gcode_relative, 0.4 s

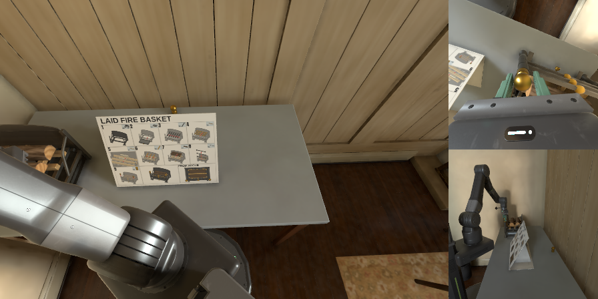R 521 104 226, 0 0 -100, 42 91 0, 41. Base. Camera -124 -55 809, 34 -43 -83, -78 -62 0

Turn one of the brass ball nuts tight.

G91 G1 X0.2 Y-0.3 Z-0.4 A0.3 B0.3 C20.0 S3.1
